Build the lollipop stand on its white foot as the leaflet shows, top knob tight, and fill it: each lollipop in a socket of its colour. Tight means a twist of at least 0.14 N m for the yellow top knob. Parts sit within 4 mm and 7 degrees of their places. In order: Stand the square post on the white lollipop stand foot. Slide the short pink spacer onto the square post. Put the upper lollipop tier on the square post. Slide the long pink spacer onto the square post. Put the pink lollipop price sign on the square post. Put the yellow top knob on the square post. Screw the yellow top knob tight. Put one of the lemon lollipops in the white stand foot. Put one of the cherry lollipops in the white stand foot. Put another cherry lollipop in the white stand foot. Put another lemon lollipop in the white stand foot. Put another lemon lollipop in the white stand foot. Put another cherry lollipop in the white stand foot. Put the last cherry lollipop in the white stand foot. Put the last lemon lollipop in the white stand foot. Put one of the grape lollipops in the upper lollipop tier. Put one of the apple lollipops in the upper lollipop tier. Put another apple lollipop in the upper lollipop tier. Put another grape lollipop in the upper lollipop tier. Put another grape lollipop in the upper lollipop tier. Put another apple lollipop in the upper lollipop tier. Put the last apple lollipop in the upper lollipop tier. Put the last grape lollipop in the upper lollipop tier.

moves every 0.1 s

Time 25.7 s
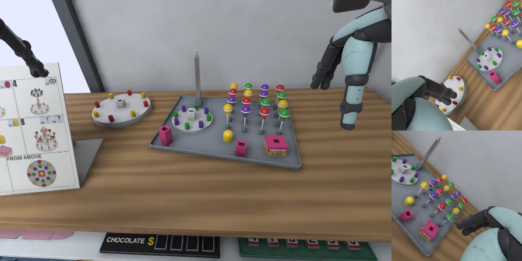C539 R543533303500600500517500599081t513490603i518589604m503590605e605505247 L441524304500600500483500401081t513510603i518411604m503410605e380518253 E510522

R501499499 L501498499
R501497498 L501497498
R500493498e499495499 L500493497e500495500
R500488497501500500500e498489497 L500488497501500500500e500490498
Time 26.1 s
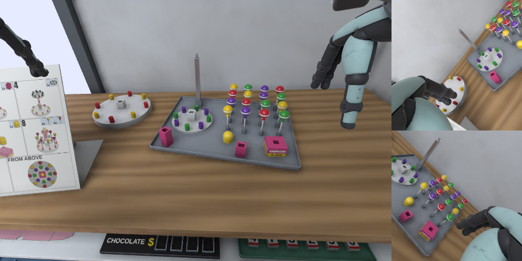C538 R544533304500600500517500599081t513490603i518589604m503590605e605506247 L441524304500600500483500401081t513510603i518411604m503410605e380519253 E510522

R500484496e498484495 L500484496e500484497
R500482497e497481495 L500481496e500480496
R500478498e496477494 L501478498e501476496
R501476498e496476494 L501476499e502475497
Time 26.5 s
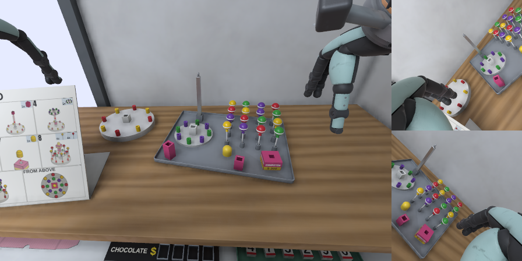C535 R545535309500600501517499599081t513490603i518589604m503590605e605508250 L442526310500600500483501401081t513510603i518411604m503410605e381521258 E510522

R501473499e496475493 L500473499e502475498
R501476499e496477494 L501475499e501476497
R501479499501500500500e497479495 L501479498e501478496
R500480499e497480496 L501480498e500479497
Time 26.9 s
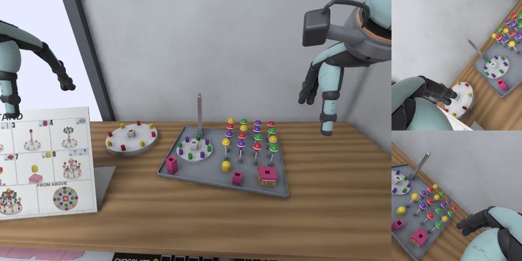C533 R546537316500600501517499598081t513490603i518589604m503590605e605509253 L444527316500600500483500402081t513510603i518411604m503410605e383522263 E510522

R500479499e497479496 L500479499501500500500e500478497
R501478499e497477495 L500478499e500476496
R501479499e497477495 L501477499e501475496
R500478499e496478496 L501477499e502476497
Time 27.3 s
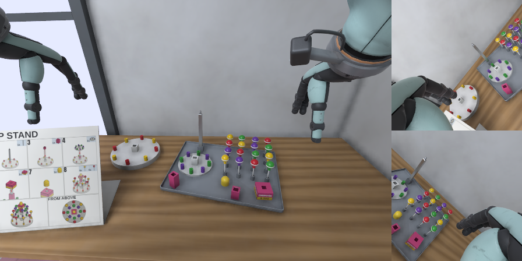C530 R547539322500600501517499598081t513490603i518589604m503590605e605511257 L445530323500600501482501402081t513510603i518411604m503410605e384524268 E510522

R501479499e497479496 L501479499e501479498
R501479499e497479496 L501479499e501479499
R501479499e497479497 L501479499e501478498
R501478499e497479497 L501478499e501477498
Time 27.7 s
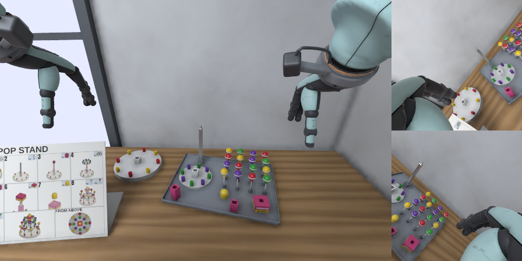C528 R548541327500600501518499598081t513490603i518589604m503590605e604512260 L446532328500600501482501402081t513510603i518411604m503410605e385525272 E510522

R501477499e496478497 L500477499500500500500e502477499
R500479499e497479497 L500478499e501478499
R500479499500500500500e497479498 L501478499e502478499
R501478499e497478497 L501478499e502478499
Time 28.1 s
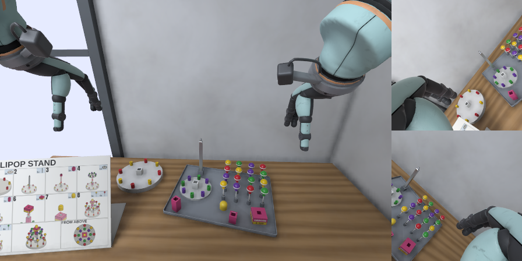C526 R549542332500600501518499598081t513490603i518589604m503590605e604512263 L447533333500600501482501402081t513510603i518411604m503410605e387525275 E510522

R501479499e498479497 L501479499e501479499
R501480499e498480498 L501480499e501479499
R501479499e498480498 L501479499e501479500
R501478499e497479498 L501477499e502479501
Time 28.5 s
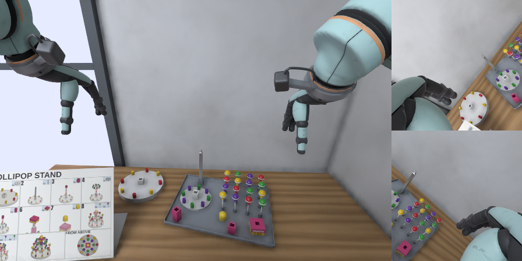C524 R550544335500600501518499598081t513490603i518589604m503590605e603513265 L448534337500600501482501402081t513510603i518411604m503410605e388526278 E510522

R501479499e497479499 L501479499e502480500
R501481499e498481499 L500481499e501480500
R501481499e498481500 L500481499500500500500e501480500
R501480499e498480500 L501480499e501480501
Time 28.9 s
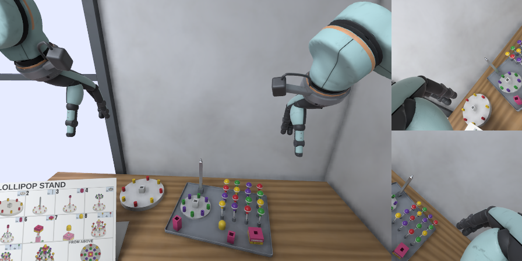C523 R550545338500600501518499598081t513490603i518589604m503590605e603513266 L448535339500600500482500402081t513510603i518411604m503410605e388527280 E510522

R501479499e498479499 L501478499e502479501
R501480499499500500500e498479499 L501478499500500500500e502480501
R500482499e498481500 L501482499e501482501
R500485499e500483501 L501486499e499483500
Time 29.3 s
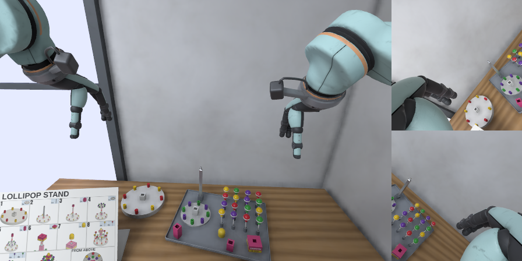C523 R551546340500600500518500598081t513490603i518589604m503590605e602513267 L448536341500600500482500402081t513510603i518411604m503410605e389527282 E510522

R501490499e501487500 L501490499e499487500
R501494499e500492500 L500493499
hold
L501498498
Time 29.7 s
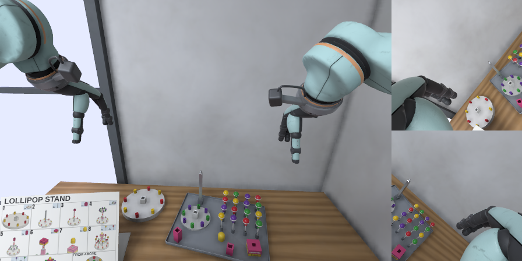C523 R551548340500600500518500598081t513490603i518589604m503590605e603513268 L448538342500600500482500402081t513510603i518411604m503410605e388527282 E510522

hold
hold
hold
B500500502
B502501510
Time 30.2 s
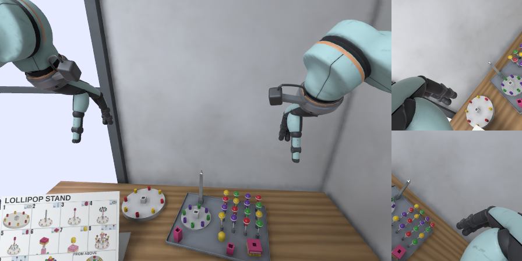C523 R551548340500600500518500598081t513490603i518589604m503590605e603513267 L448538341500600500482500402081t513510603i518411604m503410605e388527282 E510522

B504503521
B506505533
B508506544
R497498501500500500500 B510508553
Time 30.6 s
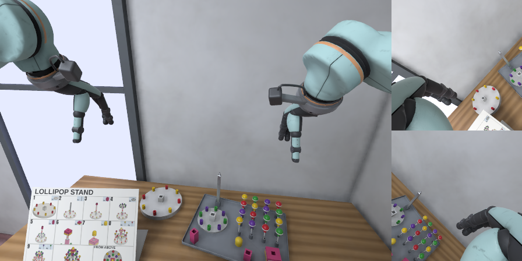C523 R551548341500600500518500598081t513490603i518589604m503590605e603513266 L449538342500600500482500402081t513510603i518411604m503410605e389527284 E510522

B511509561
R498498498 B512510568
B513511573
B514512576
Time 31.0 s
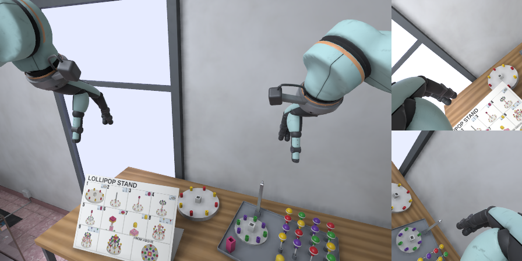C523 R551548340500600500518500598081t513490603i518589604m503590605e604513264 L448538341500600500482500402081t513510603i518411604m503410605e390527284 E510522

B514511576
B514511576
B513511573
B512510568
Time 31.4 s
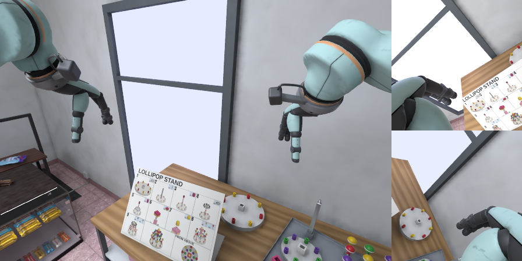C523 R551548340500600500518500598081t513490603i518589604m503590605e604513264 L448538341500600500482500402081t513510603i518411604m503410605e390527283 E510522

B511509562
B510508554
B509507545
B507505535
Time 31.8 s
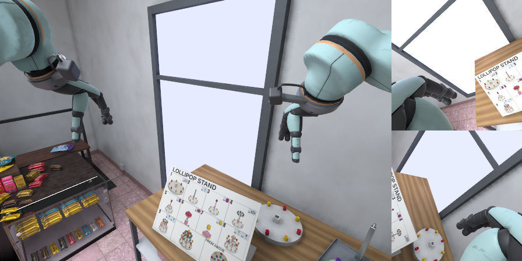C523 R551547340500600500518500598081t513490603i518589604m503590605e604513265 L449538341500600500482500402081t513510603i518411604m503410605e390527282 E510522

B504503523
B502502511
B501500507
B503499512
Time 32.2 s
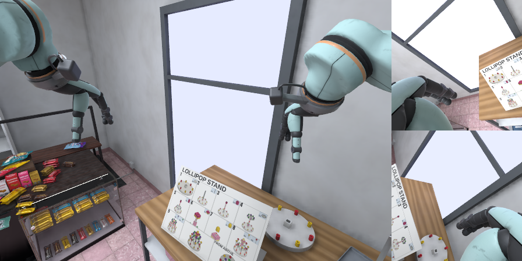C523 R551547340500600500518500598081t513490603i518589604m503590605e603513267 L449538341500600500482500402081t513510603i518411604m503410605e389527282 E510522

B506499523
B509498535
B512497546
B514497555
